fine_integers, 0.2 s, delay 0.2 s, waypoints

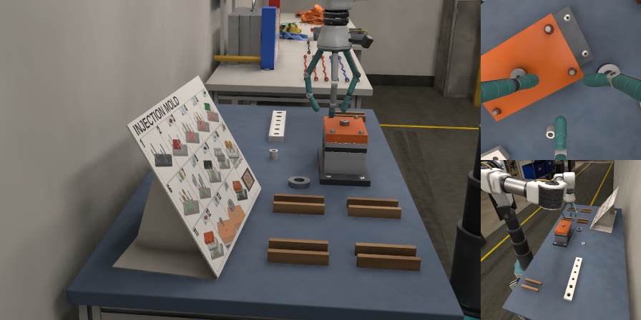R 479 -67 170, -1 0 -100, 99 11 -1, 60, tips 0 -36 199, 32 18 199, -32 18 199. Base. Camera 1152 1203 532, -31 -89 -33, -95 32 1
47945,-6736,17013,-20877,-23416,80,6024,0,-3646,19949,3162,1826,19909,-3179,1811,19945,0,0,0

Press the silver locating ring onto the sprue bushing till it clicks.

55042,-3248,15093,-18888,-25073,32,6058,0,-3661,19948,3177,1844,19906,-3203,1815,19942,9,-16,-1
